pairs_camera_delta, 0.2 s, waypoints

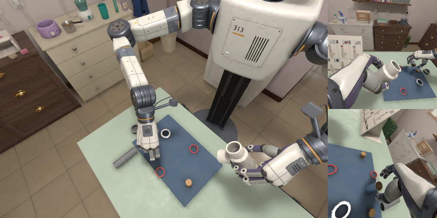R -37 151 630, 4 56 83, 10 82 -56, 54, tips 15 12 124, 23 81 126, 6 81 125, -10 41 66, -21 39 59. L 220 142 442, -45 12 89, 57 -72 39, 45, tips 15 -17 124, 23 -76 125, 6 -77 125, -10 -42 56, -22 -41 51. Base. Camera 1529, -4 -56 -83

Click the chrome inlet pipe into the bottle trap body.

R: position x=+1 y=+11 z=+17 rotation rx=-0.1 ry=+0.0 rz=+0.0 grip=+1 thumb thumb_x=+0 thumb_y=+0 thumb_z=+0 index index_x=+0 index_y=+0 index_z=+0 middle middle_x=+0 middle_y=+0 middle_z=+0 ring ring_x=+0 ring_y=+0 ring_z=-1 little little_x=+0 little_y=+0 little_z=+0 | L: position x=+0 y=+0 z=+0 rotation rx=-0.1 ry=+0.0 rz=+0.1 grip=-15 thumb thumb_x=+3 thumb_y=-40 thumb_z=-13 index index_x=-2 index_y=+22 index_z=-5 middle middle_x=-1 middle_y=+21 middle_z=-7 ring ring_x=+0 ring_y=+0 ring_z=+0 little little_x=+1 little_y=+1 little_z=+0 | base forward=+0 left=+0 turn_left=+0.0
